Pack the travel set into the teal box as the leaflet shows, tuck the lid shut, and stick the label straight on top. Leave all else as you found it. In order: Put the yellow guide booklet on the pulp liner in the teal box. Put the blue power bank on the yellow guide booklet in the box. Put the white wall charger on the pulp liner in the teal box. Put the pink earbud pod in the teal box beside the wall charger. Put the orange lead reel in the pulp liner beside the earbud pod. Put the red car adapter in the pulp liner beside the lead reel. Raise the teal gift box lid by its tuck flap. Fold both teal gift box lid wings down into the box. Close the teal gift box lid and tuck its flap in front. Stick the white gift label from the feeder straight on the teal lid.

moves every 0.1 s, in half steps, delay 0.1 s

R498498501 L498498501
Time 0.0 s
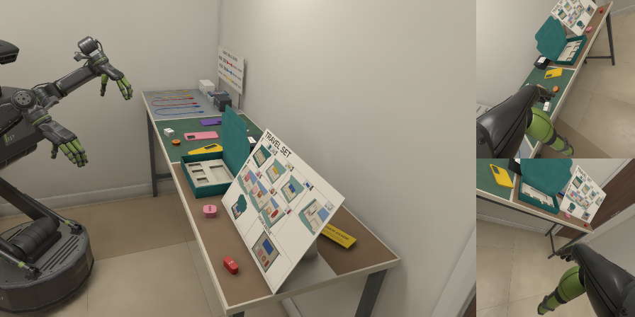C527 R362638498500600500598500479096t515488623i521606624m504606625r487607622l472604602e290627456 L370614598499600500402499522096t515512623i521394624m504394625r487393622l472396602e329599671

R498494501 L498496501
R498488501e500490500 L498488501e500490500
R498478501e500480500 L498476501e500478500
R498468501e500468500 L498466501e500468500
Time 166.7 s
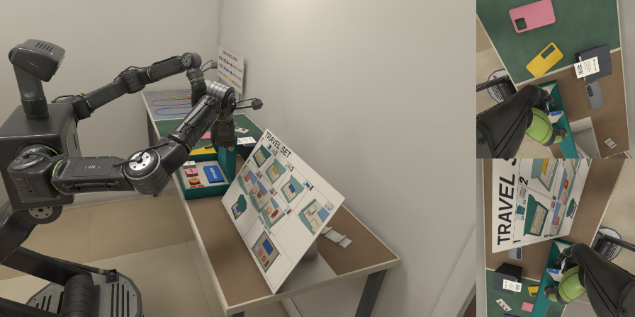C527 R499612504509549587508587451028t515518624i515580625m507543573r490541565l478539559e449601422 L482613556558549435523413456032t515485624i515420625m506456574r490460566l479461559e392595595

R475500500483484473500i500499500r500500501 L481500482530516488500
R463506493493482475500t499493500m500500502l501500501 L467506484521518484500
R451510486500478475500t499495500 L452512484513522480500i500502500
R444518482502476477500i499500501 L444518482511524480500
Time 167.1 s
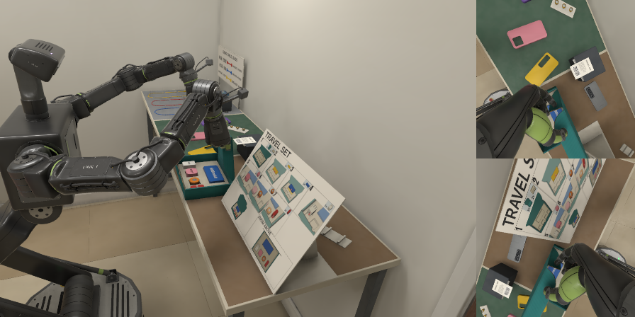C527 R491614503507553584531579447032t515514624i515579625m506543574r490540566l479539560e448602415 L475615553556553436506421439032t515486624i515420625m506456574r490460566l479461559e386595600

R444522482500474477500t499499500e484520438 L443520480514526482500
R450524484497474480500t500501500e485516450 L450522482512526484500
R457522486496476485500t500502500 L459522484512524489500
R466520490495478487500 L468522488513522493500
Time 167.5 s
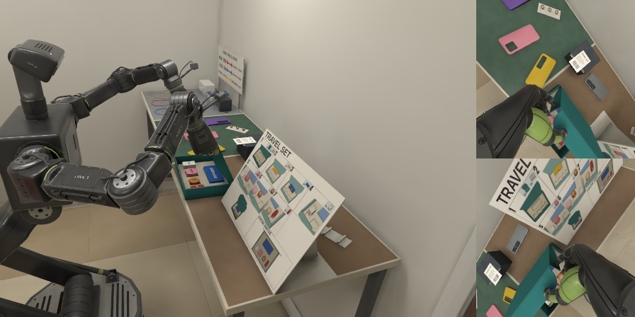C527 R480619499500554584552572454034t515513624i514580626m506543574r490540566l479539559e445606404 L464620549550553432485428433033t515486624i515420625m506456574r490460566l479461559e378600607

R473518493493480489500i500499499 L475518490514520496500e486500508
R484510496i501499499 L483510492i501503501
hold
R498500501i501498500
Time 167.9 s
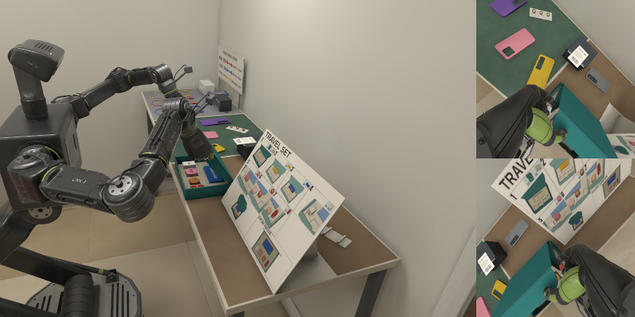C527 R477622498495557582559568457033t515514624i515581625m506543574r490540566l479539559e444608402 L460622548545557431478432430033t515486624i515420626m506456574r490460566l479461559e375600608

Li500503500
R496500499499498498500 L499500498500502500500i500503499
R489506497497490495500 L490508494506508498500
R478518495492484492500t500501500i500497500 L479518491512516499500
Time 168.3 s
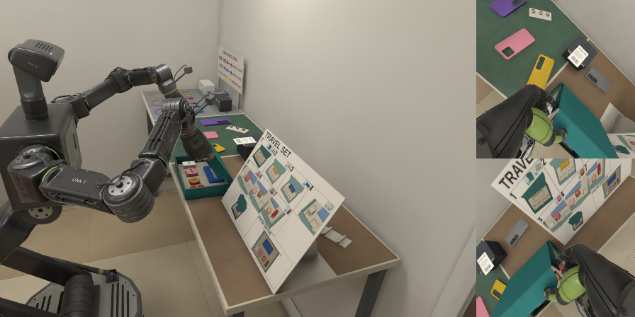C527 R476623497494558581562566458033t515514624i515580625m506543574r490540566l479539559e444608401 L459623548543558431475434429032t515486624i515421625m506456574r490460566l479461559e375600608

R467530492484476488500 L470530487520524499500
R461540492477470483500 L465540484529530499500
R463546491473468482500 L466546482533532502500
R466548495470470481500 L469550483536530503500
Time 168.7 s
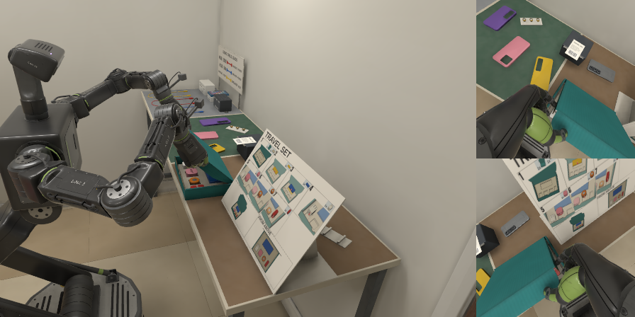C527 R468632495486571569577552462032t515514624i515580625m506543574r490540566l479539559e444609400 L452632545529571436460448424032t515486624i515421625m506456574r490460566l479461559e374601609

R468552496472476478500 L473554482535524499500i500503500
R470552495477482475500 L475554484532518496500
R477546498484488477500i501497500 L480546487527512493500
R485534498490492484500 L487534491519506493500
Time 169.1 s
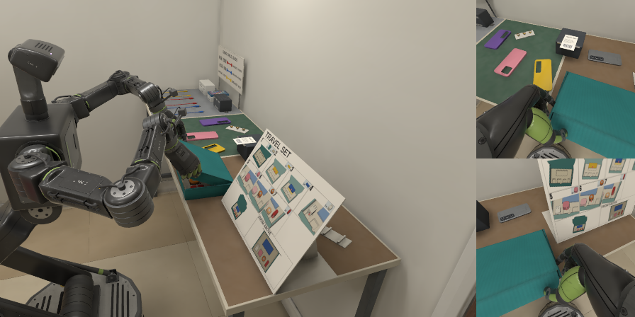C527 R463643494491584553589531466032t515514624i515580625m506543574r490540566l479539559e445611401 L447644543523584451448468421033t515486624i515420625m506456574r490460566l479461559e377602608

R492518500496496491500 L494518493509504496500e505498497
hold
R496498501i501496500
hold
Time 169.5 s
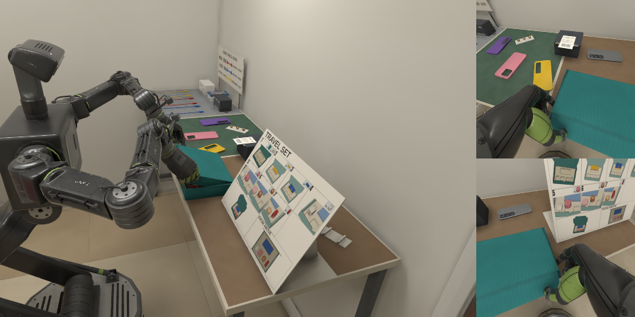C527 R462646493493586551591527467032t515514624i515580625m506543574r490540566l479539559e445612402 L446646543524586454446473420033t515486624i514420625m506456574r490460566l479461559e377602608

Li501504500
hold
R498498499502502501500t500498500i501498500 L500500500498496501500t500502500i501501500
R499500496504508501500e498494499 L499500502493492504500
R499500496505512503500t500496500i501500500 L497498505488488509500t500505500i501497500
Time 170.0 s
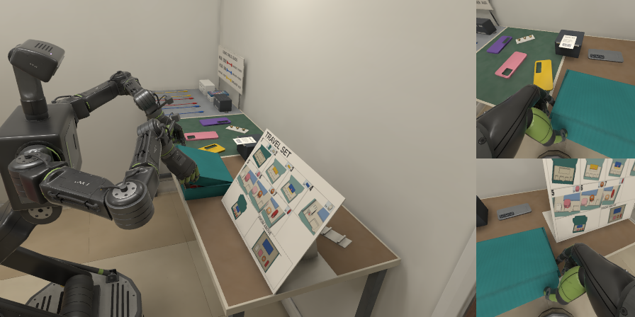C527 R462646493494585552590528466033t515514624i515580625m506543574r490540566l479539559e445612401 L446647543525585454448472420033t515487624i515420625m506456574r490460566l479461559e377602608

R498498494505514503500i500501500 L498498507488488509500i501497500
R498500494504512501500t500496500i500503500 L498498507489490507500t500505500i501494500
R500500494504512501500i500504500 L496498507491490506500
R500502494507512504500t500496500i500505500 L496498507487490507500t500504500i499495500
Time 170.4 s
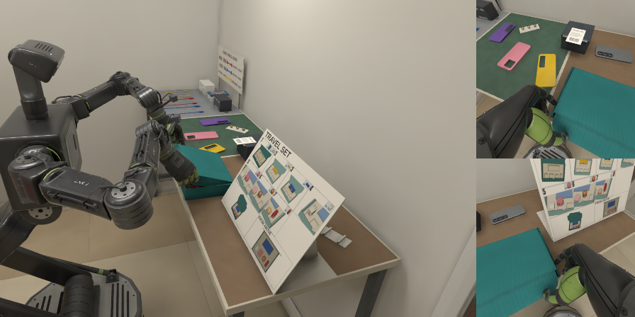C527 R462646492498583556585531458039t515509624i516583625m506543574r490540566l479539559e444612401 L445647544523582448457461418042t515492625i516414625m506456574r490460566l479461559e376603608

R500504494511510510500 L498500509478492512500i499497500
R500508494512508515500t500496500i499504500 L501504510471492516500t500505500i499496500
R499510496515508519500 L501506510467492517500
R499510496517508518500t500497500i500504500 L500506508469492516500t500505500i500495500
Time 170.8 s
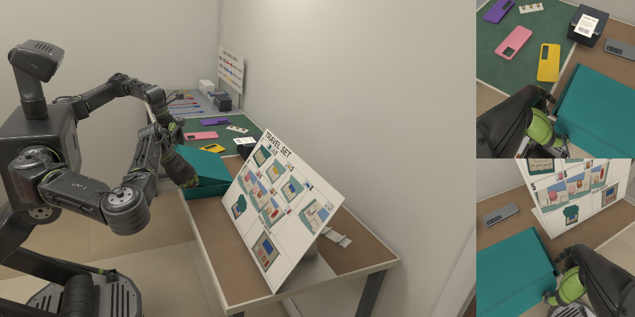C527 R463648491494577564578544455045t515505624i515587625m506543574r490540566l479539559e443615397 L445647546519572434468441426049t515497625i515409625m506456574r490460566l479461559e372607611

R498508494514508515500t500498500i500503500 L500506508472492513500
R498510494514508513500t500496500i500504500 L502506506472490513500t500504500i500496500
R497512497518506514500i500503500 L504510507469484516500
R497512497521506515500t500496500i500503500 L506512507470482518500t500502500
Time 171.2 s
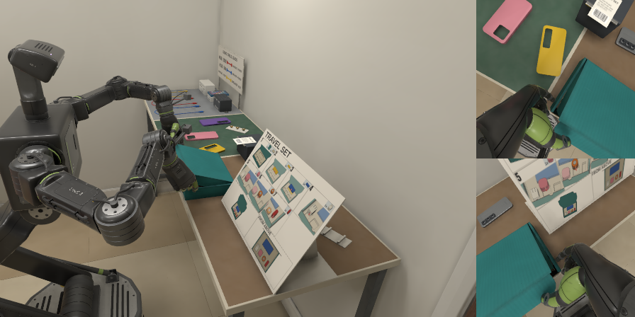C527 R462650491489567573570557457051t515501624i515592625m506543574r490540566l479539559e440619393 L446649547518558421482423439056t515501625i515405625m506456574r490460566l479461559e370611612

R498510499520504513500 L505512505472484518500
R498508501517500510500t499500500i500499500 L504510501476488512500t500496501i500504501
R496504501513496509500t500502500i500499500 L504508499482494509500t501485501i501515501m500500498r500500498l500500499
R495502503510494508500t500505501i500496501 L503504497484496508500t500497500i500504500m501500500r500501500l500500501e500502500
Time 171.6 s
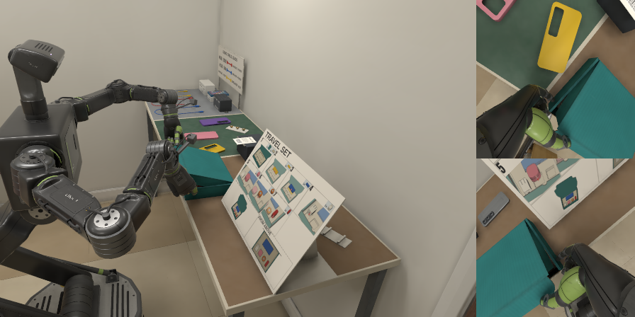C527 R462652491485557581564568464054t515499624i515593625m506543574r490540566l479539559e437622389 L447651547520546413495412452054t515500625i515407626m506456574r490460566l479461559e369614613

R495502505512492507500t500508501i500493501m500500498r500500499l500500499 L503504495482496509500t500504499i500499499r500500501l500500501
R495502505512492505500r500500498l500500498 L502504493483498506500t501500500i500503501m500501500r500499500l501500500
Rt500505500i501491501m500500497r500500498 Lt501493500i501509501m500500498r500499498l501500498
Rt500503500r500500498 Lt500490500i501511501m500500497r500500497
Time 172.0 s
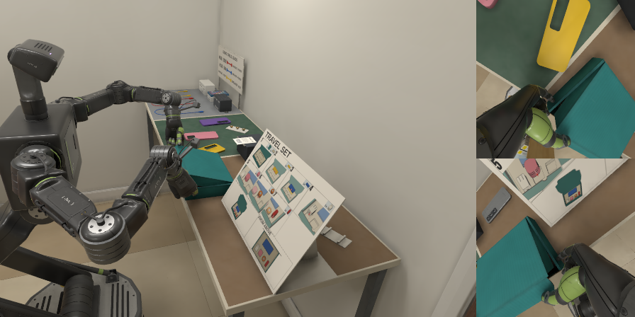C527 R462652491480551583563572471048t515505625i514593625m506543573r490540564l479540558e435623386 L448651548520538409501408462050t515498625i514407626m506457574r490459566l479461559e369615613

Rl500500499 Lt500492500i501512500r500500497l500500498
Lm500500498l500500498
Rt500502500i501491501 Lt500498500i501509500
R490502511501498502500t500503500i501490501m500500499 L498498486498502499500t500498500
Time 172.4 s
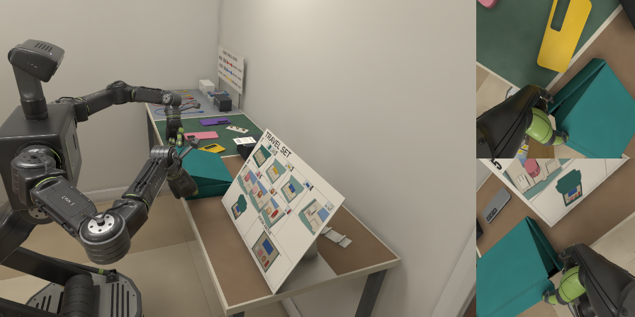C527 R462652491480551583563572471046t515507625i514593625m506543571r490540563l479540557e435623386 L448651548520538410502408462043t515491625i514409625m506456570r490459562l479461556e369616613

R489502513492498494500t500504500i501489501r500501499l500500499 L500496484504504499500t500501500i501507501r500500501
R488504516486500487500t501502500i501491501 L499496482510506499500t500505500i501503501m500500503r500500502l500500502
R489506515489502488500t501502500i501491501 Lt500508499i501500500m500500504r500501503
R493506512492506494500 L498498486i501500500r500500502
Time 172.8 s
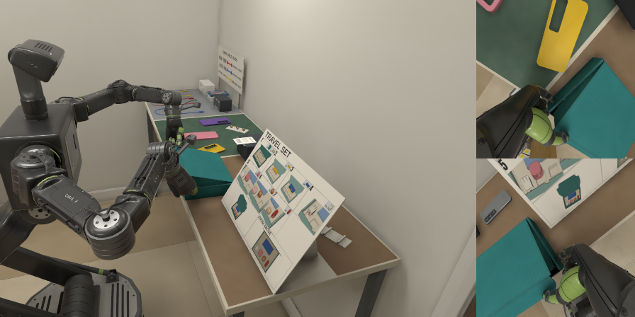C527 R462653492486560579567564463043t515509625i514591626m506543570r490541562l479540556e438622389 L448651547518543412501410456048t515494625i514407625m506457573r490460564l479461558e371614612

R493506512498518492500t500501500r500500501l500500501 L497500488498502499500r500500502l500500502
R492508517501530489500t500501500m500500501
R492506519496536491500e528494542 Li501504501
R495504520491536496500t502502500 L500502492
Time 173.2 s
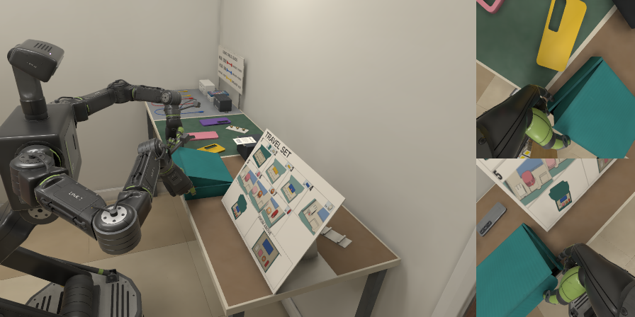C527 R462654493506563578562558448042t513509625i515589626m506543571r490541563l478540557e441621395 L448651546518544412501410456052t515498624i515405624m506456574r490460566l478461560e371614612

R499504521486536504500i500494500
R502502522484534508500t504502500e534528584 Li501505501
R503502518490522509500t503500500e521544565 Li501506502
Re507526527
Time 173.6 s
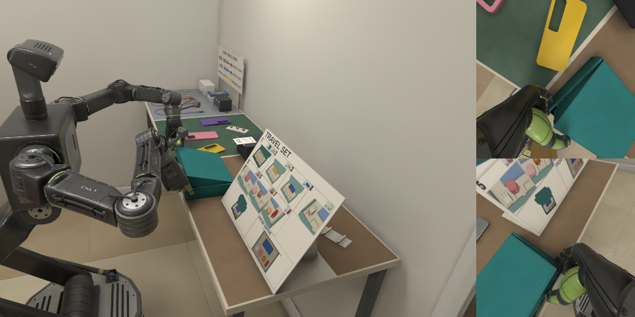C527 R463654495521571568547554430040t512511624i516590625m506543571r490541563l478540557e447625409 L448651547518543412501410456052t515498624i515406625m506456574r490460566l478461560e371614612

hold
Li502505501
L499500488
R498502509498502501500e504516522 L500500484506500500500i502506501
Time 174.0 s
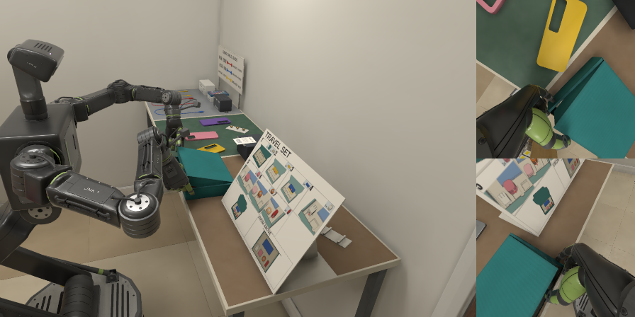C527 R463654495521571568546554429041t511511624i516590625m506543571r490541563l478540557e447625409 L448651547518544412501410456052t515498624i515407626m506456574r490460566l478461560e371614612

R497504511490508501500m500500499e509532543 L502500477522498505500
R497506513485508498500e510532555 L503502472533498508500
R497506513486506493500r500500499l501500499e509520549 L505502472537498509500i501507500
R497506511488502493500e506508540 L505504472537498507500i500507500
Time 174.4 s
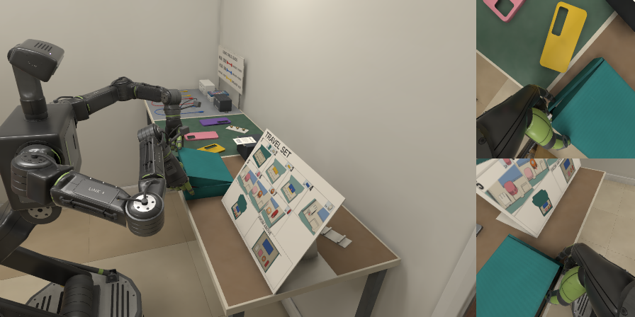C527 R463655496526576559544545423042t511510624i516590625m506543570r490541563l479540557e449630418 L449652544517564425507423436052t515498624i516407626m506456574r490460566l478461560e380608607

R498508509488500493500e506496530 L505506472537498507500
R496506509489498490500 L504506474537498507500i500508501
R492504508493492489500 L503508472537498507500
R491502506500492492500 L502508475531498506500t500498501
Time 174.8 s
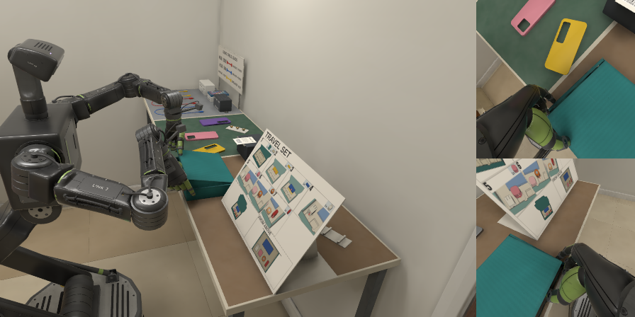C527 R463656497531579553549535420042t511512624i516594625m506543570r491541562l479540556e450629422 L450654542514583445512444418051t515499624i515411626m506455574r490460566l478461560e390601599

L501504481518500504500i500503500m500502500
R495500505502498501500 L499502490506500500500i500504501
Ri499489501
Li500505501
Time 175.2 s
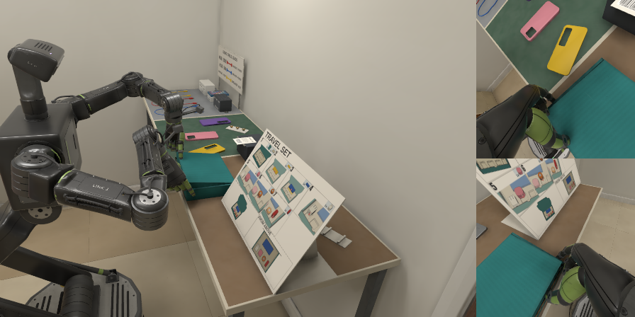C527 R463656496531579553551533421043t510511624i517594625m506543570r491541562l479540556e450629421 L450654541513587452514450414050t515498625i515408626m506457574r490460566l478461560e393599595

Rr499500501l500500501 Li500503500
R495500505506494498500 L500504492t500495500i500505500m500500499r500500499l501500499
R492500500511478493500m500500501 L500504492502502499500t500493500i500507500m500500497r500500498l501500498
R490502494513466488500 L498506492506500500500i500507501r500500497l501500497
R490502492513460488500 L499506490511500501500m500500497r500500497
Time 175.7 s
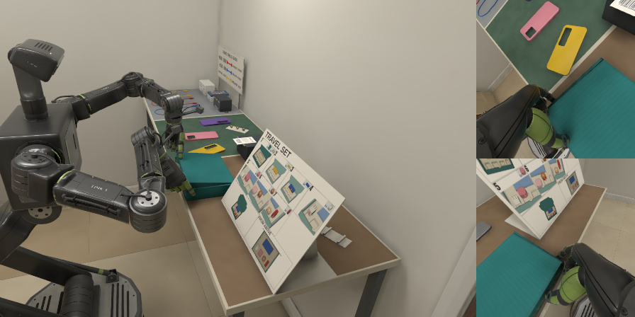C527 R462656496528576559560534428044t514510625i515594625m506543571r490541563l479540557e448630414 L450655540513587453514451414048t515495624i515408625m506457572r490460565l479461558e394599594

R490502492512462491500 L499508488518500504500m500500497r500500497l500500497
R491502498509472496500 L500512485528500505500t501499501i501505501m500500497r500500497
L501510487526500504500t500502500i500504500m500500497l500499498
R493500506504494501500 L500504492511500501500t500503500i500503500r499499499
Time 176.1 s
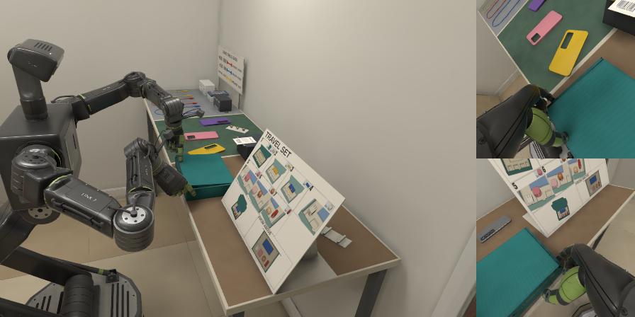C527 R461657494519571568576534445043t515510625i515593625m506543571r490541563l479540557e444631403 L450656539511594468516467407045t515492625i515407625m506457569r490460561l479461555e400597587

Lt500504500i500503501m500500501l500499500
L498502499r500499501l500500502
R498498501500500500500 L499498502500500500500m500500503r500500502
L498498501
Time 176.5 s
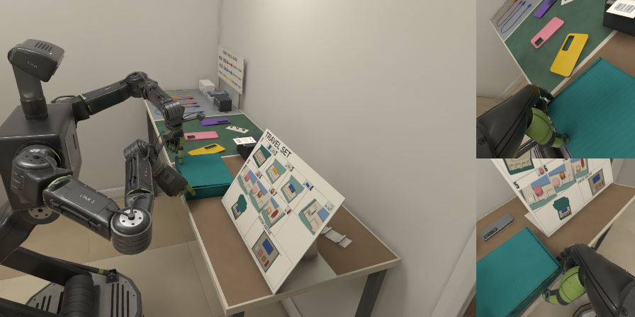C527 R461657494518570569576534445043t515510625i515592625m506543571r490541563l479540557e444631402 L450657539510595470516469406050t515496625i514404625m506457569r490459561l479460555e400597587

R497498503t500503500i500489500 Lr500500502
Li501504500
Ri501491500 Lm500500501l501501501
Lt501497500i501508501
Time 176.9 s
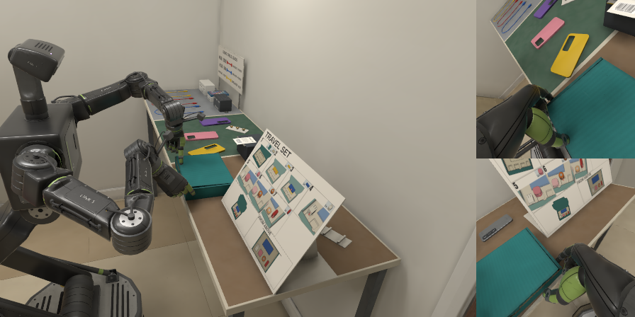C527 R461657493518570569576534445038t515512625i514587625m506543571r490541563l479540557e443631402 L450657539510595471517469406051t514496625i515404625m506457571r490459563l479460557e400597587

R499496502499500498500t500499500i501494500 L498502501510500499500t501494500i501511501m500500499r500500499l500500499e506482484
R500494500499500496500t500496500i501497500m500500502r500500502l500500501 L499508502519500503500t501495500r500500498e516470465
R501494498499500496500t500494500i501500500m500500503l500500502 L499508502518500504500t500499500i500506501m500500499r500500499l500499500e514474467
R500494494497502497500t500494500i501502501 L499504504511498501500t500506500i500498501m500500502r500500502l500500502e507482480
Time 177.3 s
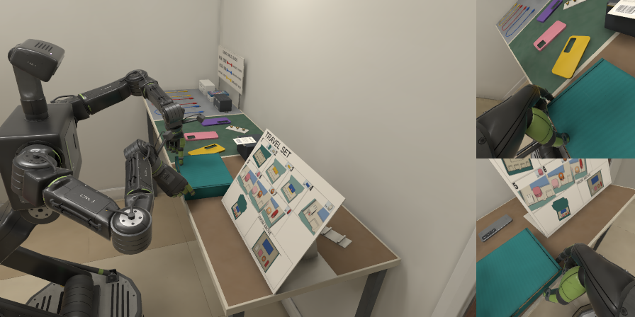C527 R461656493519570568576533444039t515511625i514586625m506543572r490541564l479540558e443631402 L450658540508597479517478404046t515494625i515409625m506457570r490459562l478460556e402592582

R500496492498506499500r500500501 L497502505506498500500t500511500i500492500m500500504r500501503l501501503
R500498494498506499500i500501500r500499501 L497502505504500501500t501511499r500501503
R501498496l501499501 L497500505504500501500t501510499r500500502l500500501
L498500501l500500501
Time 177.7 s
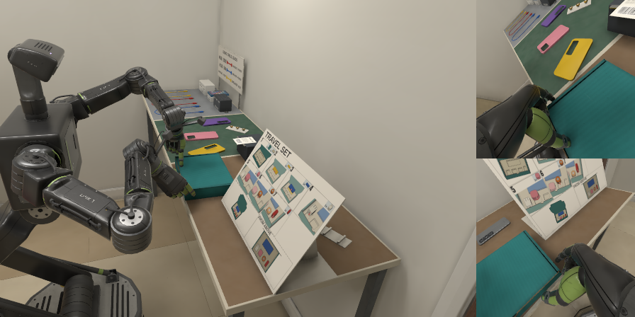C527 R462656491522571566575531441045t515506625i515588626m506543574r490540566l478540559e444631402 L450658541508598483518481403059t515503625i515402626m506457574r490460565l479461559e402591581

Lt500505499
hold
R498494499 L497496503t500501500
R498478494 L496478507t500499500e493480498
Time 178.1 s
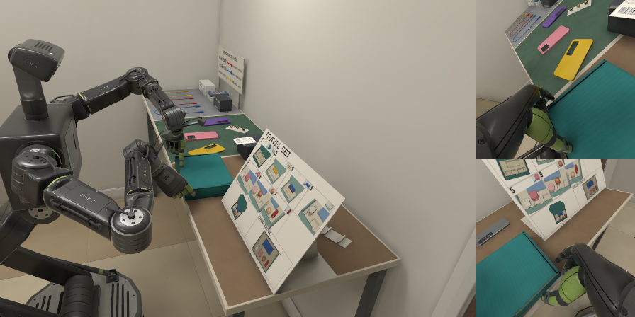C527 R462656491522571566575531441045t515506625i515588625m506543574r490540566l479539560e444630402 L450659541508598483518482403065t515509624i515401625m506457574r490460566l479461560e403591581

R500462492 L494460510t500498501e483460498
R501458489 L494456510t500497501e483462498
R502462491t500504500i500494500 L495460512t500493500i500506500e485468498
R503464497496492501500t500510500i500488500 L501456510502504501500t500488500i500512500e486468493
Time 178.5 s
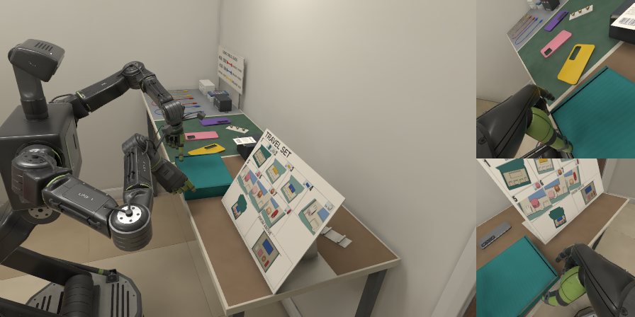C527 R462649489523571566575531441045t515506625i515588625m506543574r490540566l479539560e444626401 L449651543508598484519482403063t515507625i515401625m506457574r490460566l479461560e399583580

R507464502492482502500t500510500i500488500 L510452508508510500500i500511500e489460480
R513476503488466501500t500509500i500488500 L526464514521526501500t500490500i500510500e499462465
R519486503484454502500t500509500i500488500 L541482522532540502500t500489500i500511500e509478463
R522490507480446503500t500509500i500488500 L550494526537546501500t500489500i500511500e514492467
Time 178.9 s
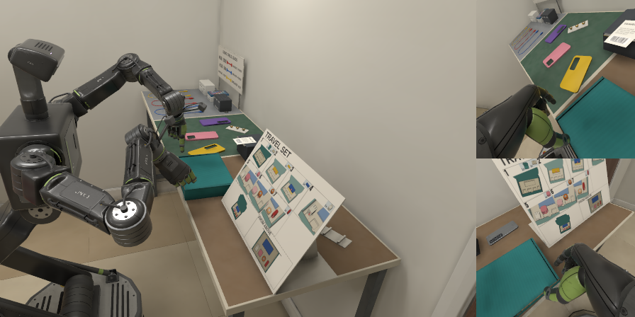C527 R464643489509576564584528454026t515517625i515573626m506543574r490540566l479539560e443622397 L453643547505600493505493400042t515494625i515416626m506457574r490460566l479461560e398576574

R523492508478444504500t500510500 L553498528538548496500t500490500i500511500e512500476
R521492511480442501500t500511500i500494500 L551498530539550492500t500491500i500511500e508504490
R520492511479442499500t501505499i501494499l500500499 L547498531540552487500t500491500i500506500
R518492512480442495500t501518494i503480493m500500498r500501498l500501498 L547500529537552484500t500495500
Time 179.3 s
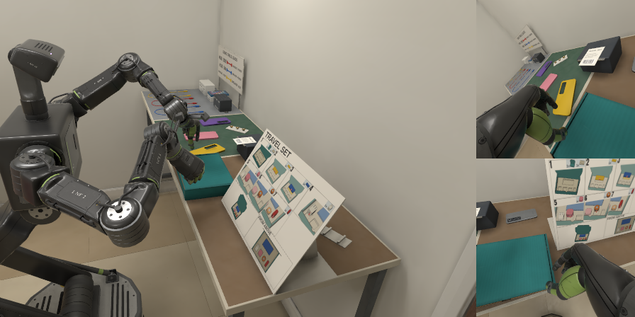C527 R469642490483585549596525489009t515529625i515562626m506543574r490540566l479539560e443620398 L465643554510598520469522407023t515481625i515430626m506457574r490460566l479461560e400576571

R517494510481442490500t500506498i501494498m499500500r500501500l500501500 L547500529534550481500t501491498i502513497m500500499r500500499l500500499
R517494510480442489500t501516495i502487495m500500498r500500498l500501499 L545500532533550477500t500496500i500502500m500500501r499500500l501500500e493522537
R518494512482442488500t499493502i498509503m500500501r500500501l500500501 L546500533533550475500t501489497i501511497m500500499r500500499l500500499e491548562
R516494512482442488500t500503499i500498499m500500499r500500499l500500499 L545504536528550472500t501478493i502518493m500500497r500500497l500500498e483566579
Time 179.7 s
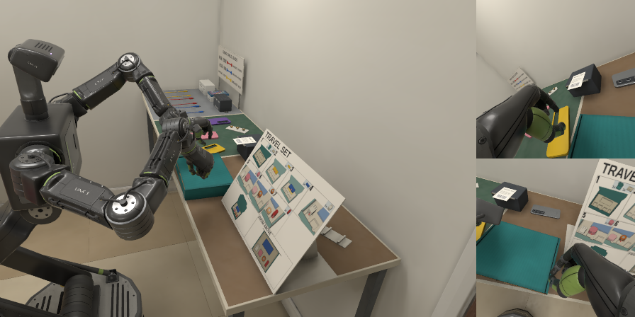C527 R473642492472593525594520528000t516539622i517551622m506543573r490540565l478540559e445618403 L477643561534587536444550434011t516473624i516437625m506457574r490460566l479461559e398580579

R516494512482442486500t499494503i498510503m500500502r500500501l500499501 L545504536525550469500t499502501i499496501m500499500r500500501l500500501e475576585
R515494511487442483500t500496502i499507502m500500501 L540502533521548468500m500500502r500500501l500500501e467578581
R513494509493442479500l501500501 L535502530517544471500m500500502r500500502e466578569
R512494505494444477500 L526502522512534476500t500505501e469566554
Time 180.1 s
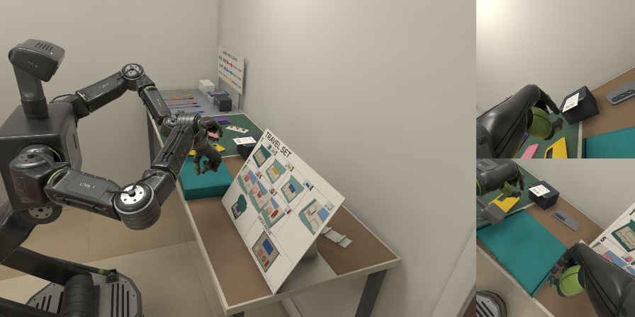C527 R477641493477597503576516564002t515534624i516559625m506544574r490540566l478539559e447617408 L488643568563570533439571466010t515471624i515436625m507456574r490460566l479461560e392596595

R514494505494444477500 L517500516508524483500e476548535
R514494505493442479500 L506500509504512491500e488530518
R512494507494442479500
R514494505501444479500
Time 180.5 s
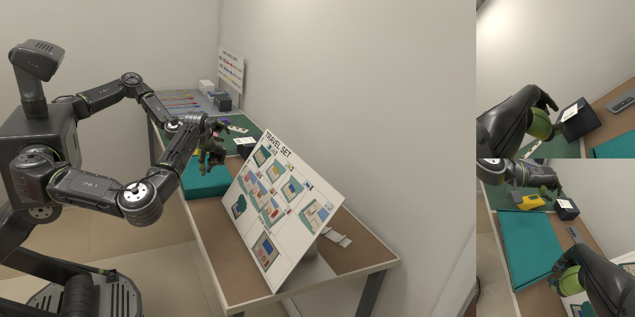C527 R481640494495599491544510589004t515533624i516560625m506544574r490540566l479539560e448617411 L492643571574561527442579479014t515473625i515433626m507456574r490460566l478461560e389602600

R513496503505444480500
R513496501507442480500
R513496501509442479500
R513496501507448480500
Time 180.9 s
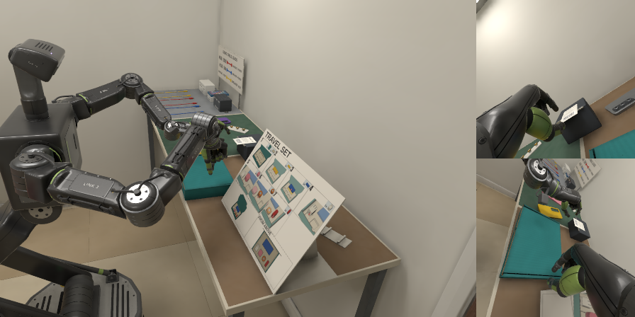C527 R485640496513599497503503600004t515533624i516560625m506544574r490540566l479539560e448620412 L492643571574561527442579479014t515474625i515433626m507456574r490460566l478461560e389602600

R511496501506454482500
R508498500505464488500
R504496501504476491500
R500498500503486495500
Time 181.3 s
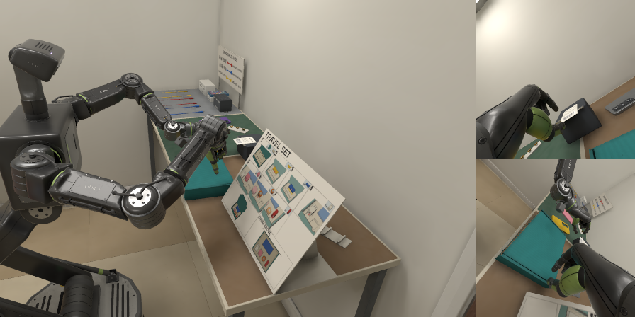C527 R488639496524597507472500596004t515533624i516560625m506544574r490540566l479539560e449622413 L492643571574561526442579479014t515474625i515433626m507456574r490460566l478461560e389602600

hold
R498498499500500500500
hold
hold
